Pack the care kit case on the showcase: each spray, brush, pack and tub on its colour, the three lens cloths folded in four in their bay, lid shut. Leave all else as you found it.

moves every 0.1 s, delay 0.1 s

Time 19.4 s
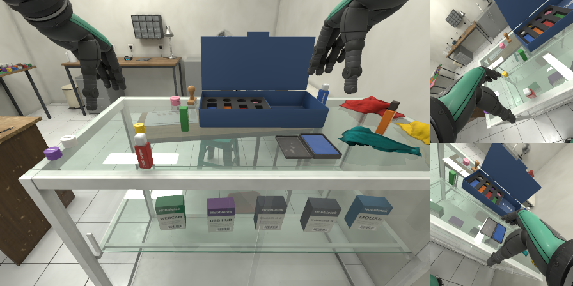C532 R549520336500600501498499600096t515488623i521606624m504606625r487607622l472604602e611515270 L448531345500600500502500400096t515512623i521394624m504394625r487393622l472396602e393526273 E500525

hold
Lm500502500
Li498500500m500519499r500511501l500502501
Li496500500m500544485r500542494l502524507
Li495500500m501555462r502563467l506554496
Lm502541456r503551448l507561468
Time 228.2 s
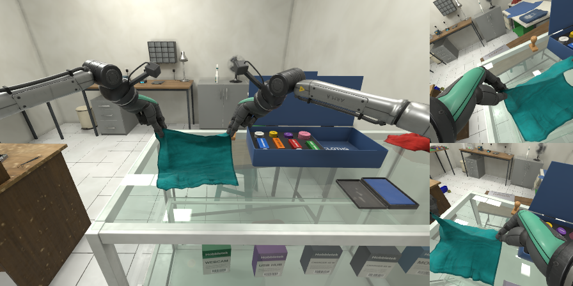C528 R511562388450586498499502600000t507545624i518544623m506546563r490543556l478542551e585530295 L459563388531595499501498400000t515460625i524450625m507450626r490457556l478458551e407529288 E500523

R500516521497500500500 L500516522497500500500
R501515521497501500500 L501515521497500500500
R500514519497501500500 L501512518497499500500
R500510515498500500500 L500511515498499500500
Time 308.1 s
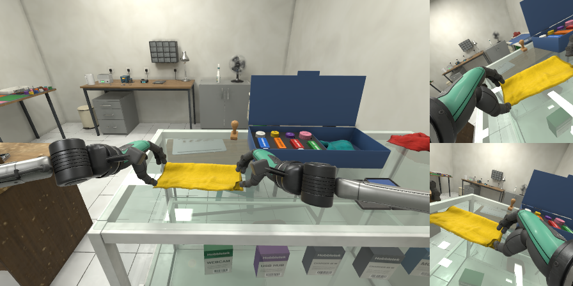C528 R519579357453581535499460591027t515526624i524568625m507568626r490540566l478539560e615540274 L461576359529591531489535407050t515486624i524421625m506421625r490459565l479460559e383534263 E500523

R507486499494500499500e502490497 L503485501494510505500e506484505
R507487500494500499500e502488497 L505489502495511505500e507485508
R508487500494501499500 L506491503497512505500
R508484500494501499500 L507493504499513504500
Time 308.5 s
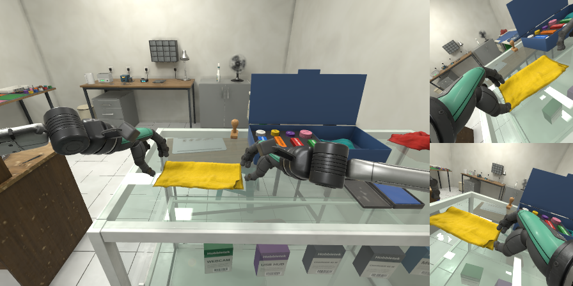C528 R522573357455585528500468595027t515526624i524568625m507568626r490540566l478539560e615534272 L463570359526595519470526408050t515486624i524421625m506421625r490459565l479460559e385528265 E500523

R509487499494501499500 L508498503500513504500
R510486500495501499500 L508499504500512503500
R512487500495501499500 L509500504500512503500
R513489500494502499500 L509501505500513504500
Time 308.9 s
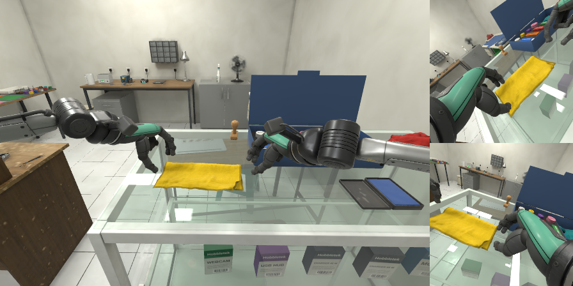C528 R526569357457587523501475597027t515526624i524568625m507568626r490540566l478539560e616531270 L466570361525596514455524414050t515486624i524421625m506421625r490459565l479460559e388528270 E500523

R514489500495503499500 L509500505500513504500
R515490500496503499500 L508500504500512504500
R516491500496503499500 L508500504501512503500
R516493500496503499500 L508500504501513503500
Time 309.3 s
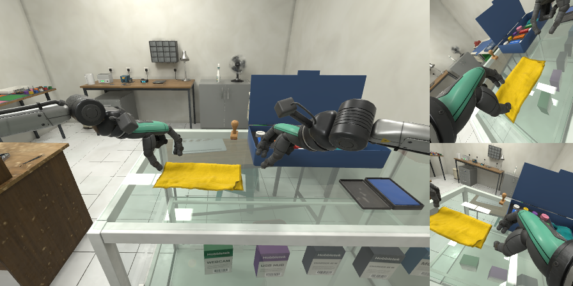C528 R532565356459589518504482598027t515526624i524568625m507568626r490540566l478539560e618529268 L470570363521597510438521424050t515486624i524421625m506421625r490459565l479460559e392529275 E500523

R517493500497503499500 L508500505500513504500
R517493500497503499500 L509500505500512504500
R517494500497503499500 L509500504500512503500e514500514
R516494500497503499500 L509499504500513503500
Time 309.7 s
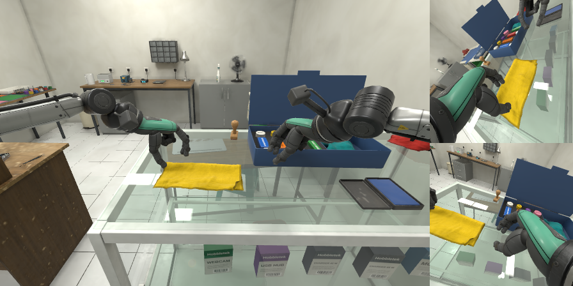C528 R540562356461591515509487599027t515526624i524568625m507568626r490540566l478539560e619529265 L474571365517598505423517439050t515486624i524421625m506421625r490459565l479460559e397530280 E500523

R516493500498504499500 L508500504501513504500
R516493500498504499500 L509501504501512504500
R517494500497503500500 L509500505500512504500
R517494501497503500500 L509499505500512504500
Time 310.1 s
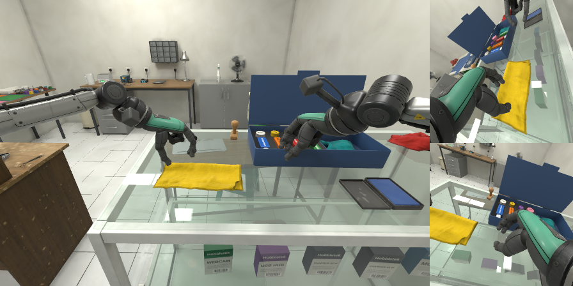C528 R547559357463592514514491599027t515526624i524568625m507568626r490540566l478539560e621529263 L477571367512599503412512454050t515486624i524421625m506421625r490459565l479460559e404531286 E500523

R517494501497503499500e502494494 L509500504500512503500
R516493500497503499500e501495496 L509500504500512503500
R516493500497504499500 L508500504500512504500
R515494500497503499500 L508499504500512504500
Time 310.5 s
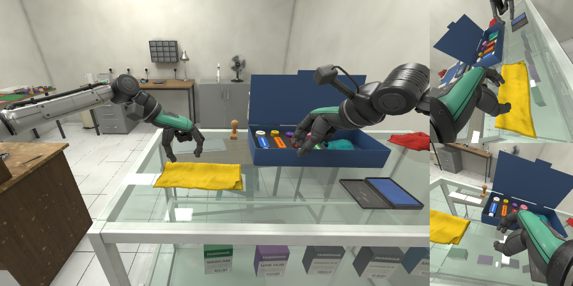C528 R554556357464593512519495598027t515526624i524568625m507568626r490540566l478539560e621528261 L481571368508600501405508471050t515486624i524421625m506421625r490459565l479460559e412532291 E500523

R515495500498503499500 L508500503500511503500
R514495500498503499500 L507500503500510503500
R512495500498503500500 L506500503501509503500
R510495500498502500500 L505500503501507502500
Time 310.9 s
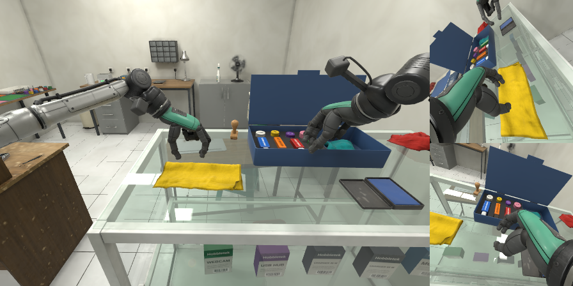C528 R560555357466593510522497597027t515526624i524568625m507568626r490540566l478539560e622527260 L483571370504600500401504484050t515486624i524421625m506421625r490459565l479460559e421532295 E500523

R509496500 L504500502500506502500
R507497500499501499500 L504500502500506502500
R506498500 L503499502500505501500
R504498500499501500500 L502499501500503501500
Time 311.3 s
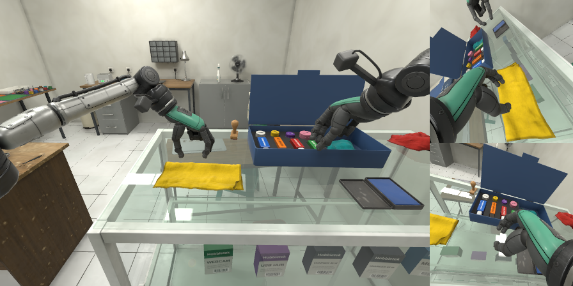C528 R563553357466594509525499597027t515526624i524568625m507568626r490540566l478539560e622527260 L485571371501600500400501493050t515486624i524421625m506421625r490459565l479460559e427532297 E500523

R503498500499501500500 L501500500500502501500
L501500500
hold
hold
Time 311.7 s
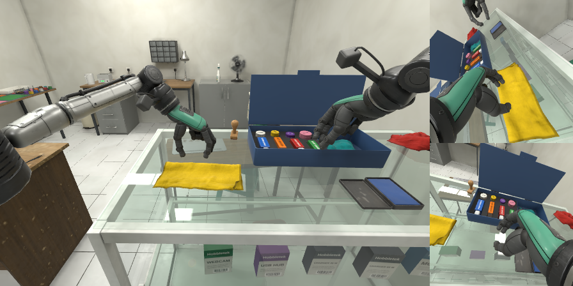C528 R564553357467594509525500597027t515526624i524568625m507568626r490540566l478539560e622527260 L485571371500600500400500496050t515486624i524421625m506421625r490459565l479460559e429532298 E500523

R497501499 L500501500
R494502499 L501502500500501500500
R491504499500499501500 L501504500
R489505499500498501500 L502506500500502500500
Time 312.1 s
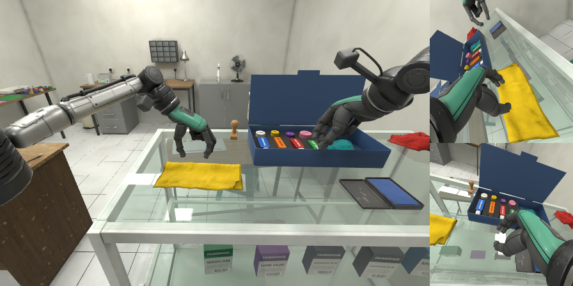C528 R563553357467594509525500597027t515526624i524568625m507568626r490540566l478539560e622527260 L486572371500600500400500497050t515486624i524421625m506421625r490459565l479460559e429532298 E500523

R486505499500498501500 L502509500500502499500e501500499
R483506499501498502500 L503510500500502499500e502502500
R479508499501497502500 L503511500500502500500
R476510498500496502500 L504513499500503500500
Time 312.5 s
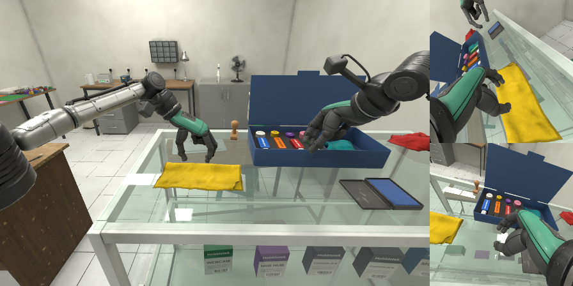C528 R556556357464593508522500598027t515526624i524568625m507568626r490540566l478539560e621528262 L487576371501600500400501500050t515486624i524421625m506421625r490459565l479460559e430534299 E500523

R473510498500496503500 L504513500501503499500
R471511498501496503500 L503514500500502499500
R468513498501496503500 L502514500
R466513498501495503500e491497513 L502513500500501500500
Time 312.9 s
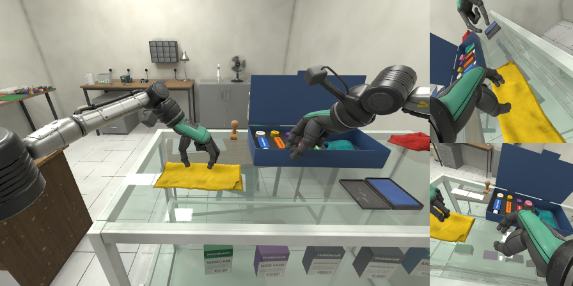C528 R544561356460592506516500599027t515526624i524568625m507568626r490540566l478539560e618528267 L488582371502600500400502503050t515486624i524421625m506421625r490459565l479460559e432537299 E500523

R465514498500495503500 L501513500
R465513498500495503500 L501511500
R464514498501495504500 L500508500
R465514498501495504500 L500507499
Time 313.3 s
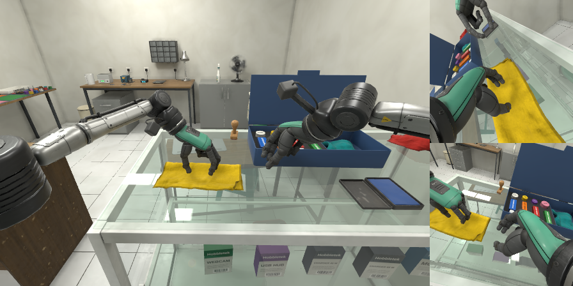C528 R529567355456590503509501600027t515526624i524568625m507568626r490540566l478539560e614528273 L489587371502600500400502504050t515486624i524421625m506421625r490459565l479460559e432539299 E500523

R467513498501495503500 L500506499
R469512498501496503500 L500504500
R473512498500497502500
R478513499500497502500
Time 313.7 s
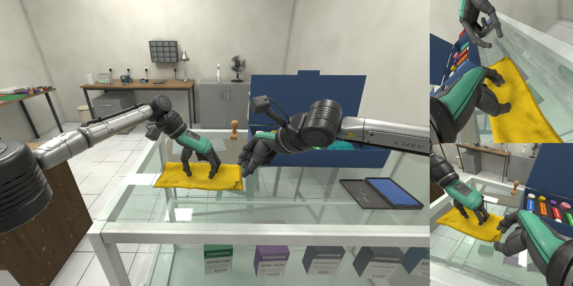C528 R514573353451587501502500600027t515526624i524568625m507568626r490540566l478539560e608529279 L489589371502600500400502504050t515486624i524421625m506421625r490459565l479460559e432540299 E500523

R483515500e490502510
R488516499
R491514499
R494513499
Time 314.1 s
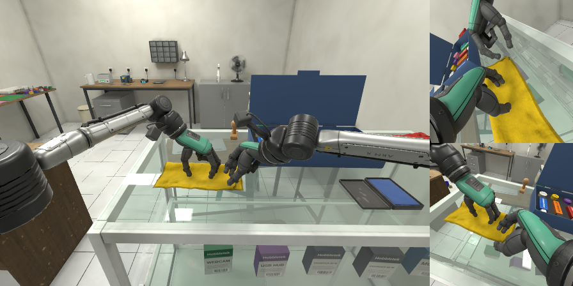C528 R508579353450587500500500600027t515526624i524568625m507568626r490540566l478539560e605531283 L489589371502600500400502504050t515486624i524421625m506421625r490459565l479460559e432540299 E500523

R496509500
R497507500
hold
hold
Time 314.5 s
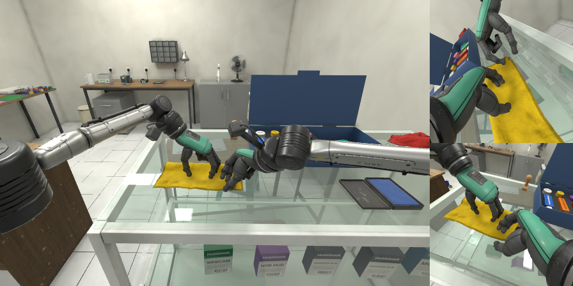C528 R507582353450587500500500600027t515526624i524568625m507568626r490540566l478539560e604532284 L489589371501600500400501504050t515486624i524421625m506421625r490459565l479460559e432540299 E500523

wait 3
R500499500
hold
hold
Lt499500501
hold
hold
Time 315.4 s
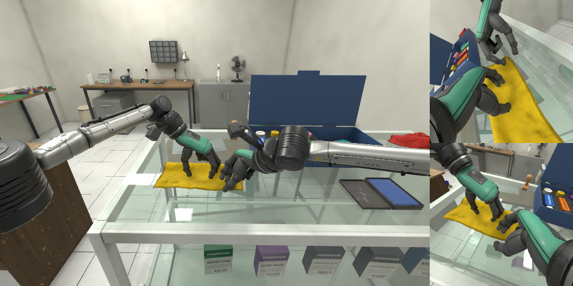C528 R507582353450587500500500600027t515526624i524568625m507568626r490540566l478539560e604532284 L489589371501600500400501504050t515486625i524421625m506421625r490459565l479460559e432540299 E500523

R500501500 L500501500
R500503499
R501506498
R501508498 Lt500500499
R503508498500499500500
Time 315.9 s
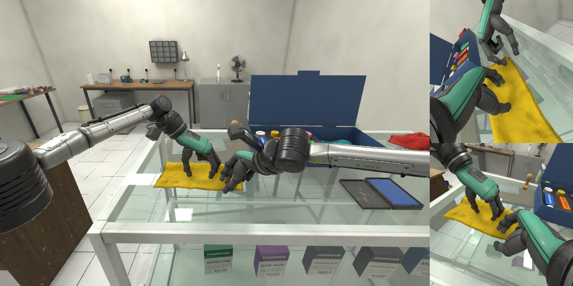C528 R507584353450587500500500600027t515526624i524568625m507568626r490540566l478539560e605533284 L489589371501600500400501504050t515486625i524421625m506421625r490459565l479460559e432540299 E500523

R505507498
R508504499
R510501499
R510500499
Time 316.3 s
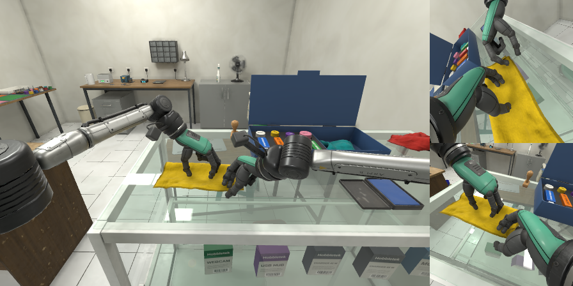C528 R510586352450587500499500600027t515526624i524568625m507568626r490540566l478539560e607534282 L489589371501600500400501504050t515486624i524421625m506421625r490459565l479460559e432540299 E500523

R510500500
R510500500
R510500499
R510500499
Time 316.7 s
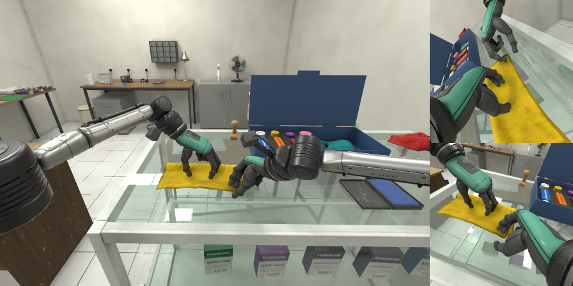C528 R514586352450587500499500600027t515526624i524568625m507568626r490540566l478539560e609534279 L489589371501600500400501504050t515486624i524421625m506421625r490459565l479460559e432540299 E500523

R510500500m499500499
R510500500
R510500500
R507500499
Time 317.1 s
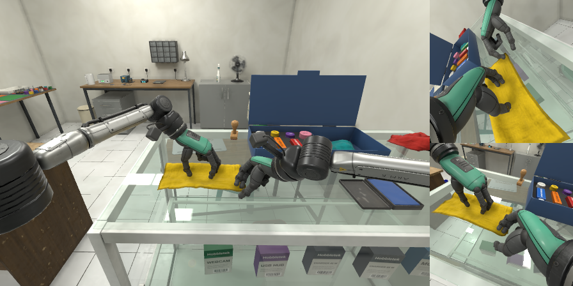C528 R518586352450587500499500600027t515526624i524568625m506568625r490540566l478539560e612535277 L489589371502600500400501504049t515485624i524421625m506421625r490459565l479460559e432540299 E500523

R505499499
R505497500 Lt499501501
R506494500
R508490500
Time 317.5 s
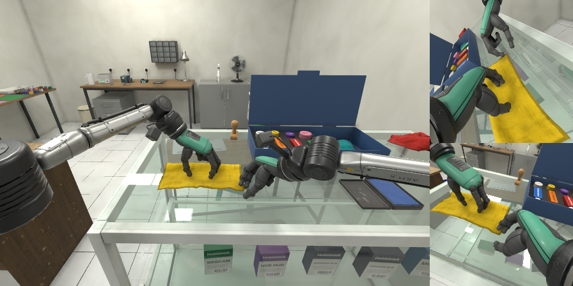C528 R521586352450587500499500600027t515526624i524568625m506568625r490540566l478539560e613534275 L489589371502600500400501504049t515485624i524421625m506421625r490459565l479460559e432540299 E500523

R510486500 Lt500501500
R514482501e507492490
R518480501500501500500 Lt500502500
R523479502499503499500
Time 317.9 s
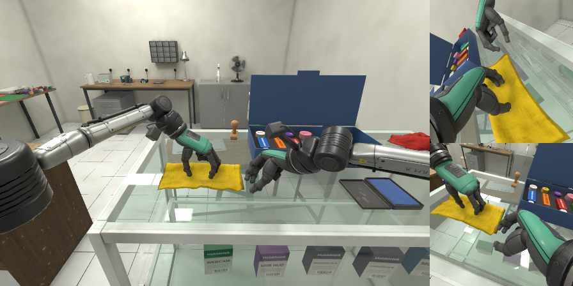C528 R526579352450587500499500600027t515526624i524568625m506568625r490540566l478539560e616532271 L489589371501600500400501504050t515485625i524421625m506421625r490459565l479460559e432540299 E500523

R527478503499505497500
R530477504499506496500
R532477504500506496500
R533478504499506495500
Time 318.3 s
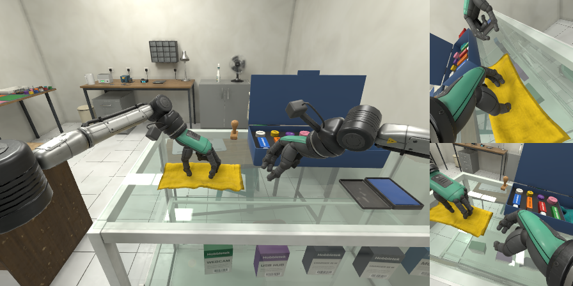C528 R539569354455589503508500600027t515526624i524568625m506568625r490540566l478539560e619530265 L489589371501600500400501504050t515486625i524421625m506421625r490459565l479460559e432540299 E500523

R533477505499507495500 Lt500501499
R531478505499507495500
R530479504499506496500
R526481503499505496500e502492493
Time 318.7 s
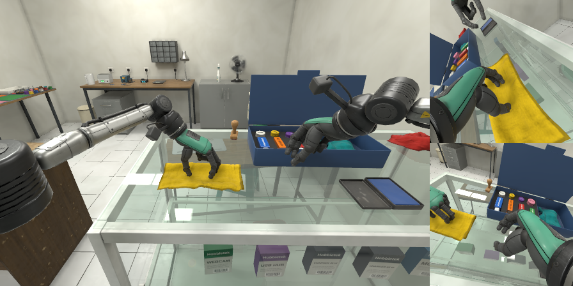C528 R552561356461592506517501599027t515526624i524568625m506568625r490540566l478539560e621529262 L489589371501600500400501504050t515486624i524421625m506421625r490459565l479460559e432540299 E500523

R523483503500505497500 Lt501501500
R519487503500504497500
R516490503500503497500 L500500500
R511492502500502498500 Lt500500501
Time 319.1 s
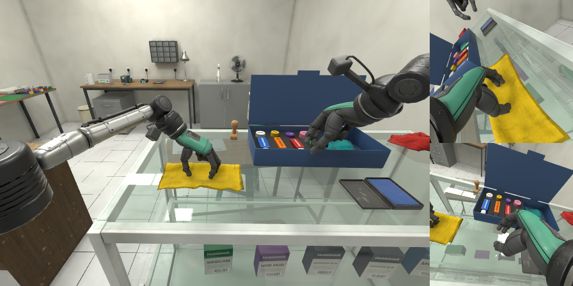C528 R561555357465593508523500597027t515526624i524568625m506568625r490540566l478539560e622527260 L489589371502600500400502504051t515487624i524421625m506421625r490459565l479460559e432540299 E500523

R508493501500502499500
hold
R501499500 Lt500499500
hold
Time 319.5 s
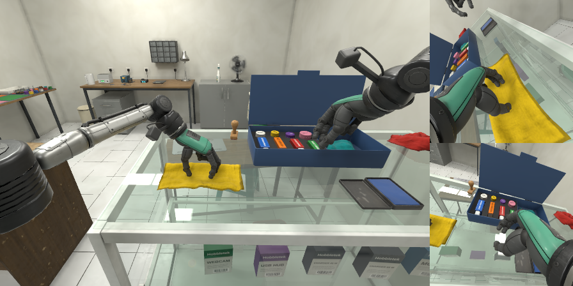C528 R564553358467594509525500597027t515526624i524568625m506568625r490540566l478539560e622526260 L489589371501600500400501504050t515486624i524421625m506421625r490459565l479460559e432540299 E500523

hold
R500500500
Lt500497500i500503500m500503500
Lt500495500i500505500m500505500
L500501500
Lt500495500i500505500m500505500
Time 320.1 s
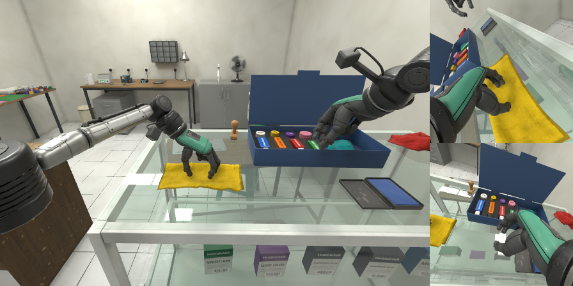C528 R564553358467594509525500597027t515526624i524568625m506568625r490540566l478539560e622527260 L489589371501600500400501504042t515483624i524425625m506425625r490459565l479460559e432540299 E500523

Lt500496500i500505500m500505500
Lt500496500m500505500
Lt500496500i500504500m500505500
Lt500495500i500504500m500505500
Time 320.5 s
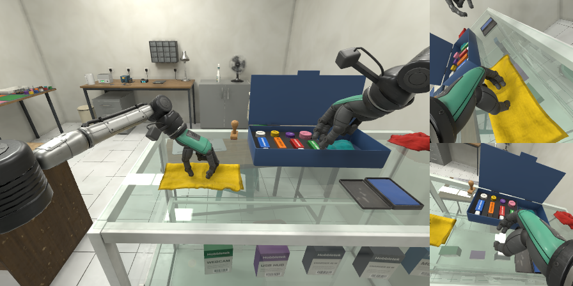C528 R564553358467594509525500597027t515526624i524568625m506568625r490540566l478539560e622527260 L489589371501600500400501504034t515479624i524430625m506431625r490459565l479460559e432540299 E500523

Lt500495500i500504500m500505500
Lt500495500i500504500m500505500
Lt500495500i500504500m500505500
Lt500495500i500504500m500505500
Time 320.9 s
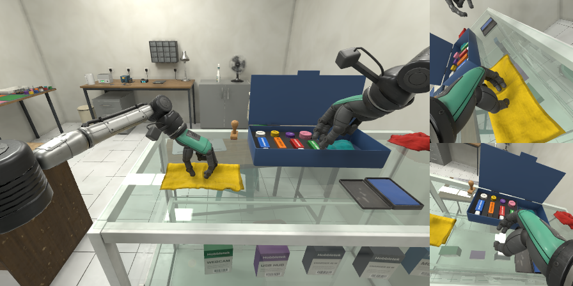C528 R564553358467594509525500597027t515526624i524568625m506568625r490540566l478539560e622527260 L489589371501600500400501504023t514474625i524435625m506437625r490459565l479460559e432540299 E500523

Lt501495500i500505500m500505500
Lt501494500i500505500m500505500
Lt500494500i500505500m500505500
Lt500494500i500505500m500505500
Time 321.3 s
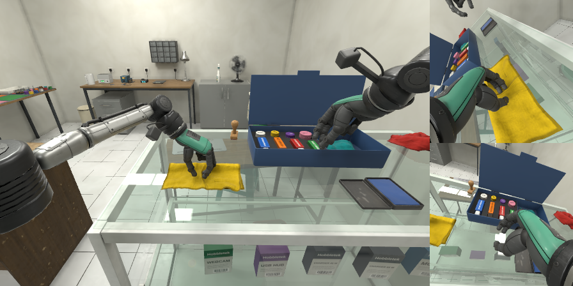C528 R564553358467594509525500597027t515526624i524568625m506568625r490540566l478539560e622527260 L489589371501600500400501504012t515469625i524441625m506443625r490459565l479460559e432540299 E500523

Lt500494500i499505500m500505500
Lt500494500i499505500m500505500
Lt500493500i500505500m500506500
Lt501492499i500505500m500507499
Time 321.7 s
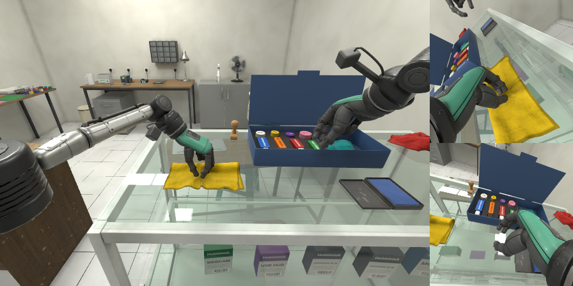C528 R564553358467594509525500597027t515526624i524568625m506568625r490540566l478539560e622527260 L489589371502600500400502504002t514464625i524447626m507447626r490459565l479460559e432540299 E500523

Lt501491499i500506499
Lt501494498i500504499m499504498
Lt501488497i499504499m499506497
Lt502482494i498506497m499509495r500500497l500500497
Lt502479493i497508497m499511495
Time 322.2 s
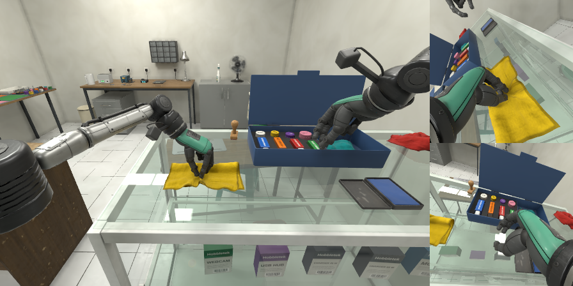C528 R564553358467594509525500597027t515526624i524568625m506568625r490540566l478539560e622527260 L489589371502600500400502504000t514463626i524449626m507449627r490459565l479460559e432540299 E500523

Lr500500497
Lr500500497l501500498
Ll501499498
Lt503479493r500500497l501499498
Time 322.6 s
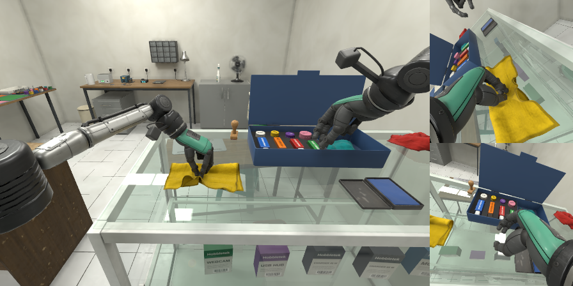C528 R564553358467594509525500597027t515526624i524568625m506568625r490540566l478539560e622527260 L489589371502600500400502504000t513462626i524450626m508450627r490459561l479460555e432540299 E500523

Lr500500497l500500498
Ll500500498
Lr500499497l500500498
Li498508497l500499498
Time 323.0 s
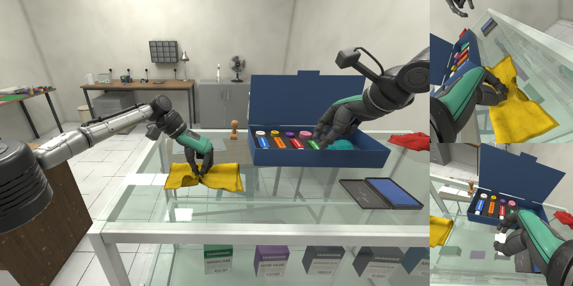C528 R564553358467594509525500597027t515526624i524568625m506568625r490540566l478539560e622527260 L489589371502600500400502504000t513462626i524450626m508450627r491459558l479460553e432540299 E500523

hold
Lr499499499
Ll500499499
Lr499498499
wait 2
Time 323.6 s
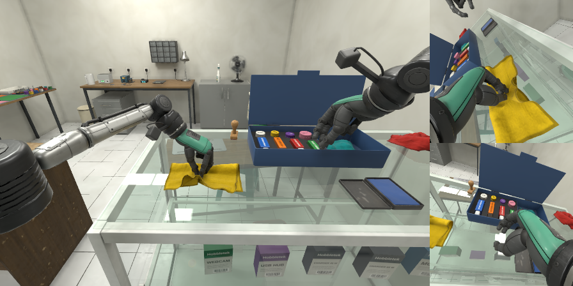C528 R564553358467594509525500597027t515526624i524568625m506568625r490540566l478539560e622527260 L489589371502600500400502504000t513462626i524451625m508450627r490457556l478458551e432540299 E500523

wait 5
Lt503484495i498503499m498506496r500500501l500500501
L500501500t502506500i502483503m500485501r500502504l501502504
Lt501531500i501463502m500463501r500502507l501502506
Lt501540499i501459500m499460499r500502508l501502506
Lt500537498i499464496m497469498l500501504
Lt501526496i497475493m497479496r500501503l500501503
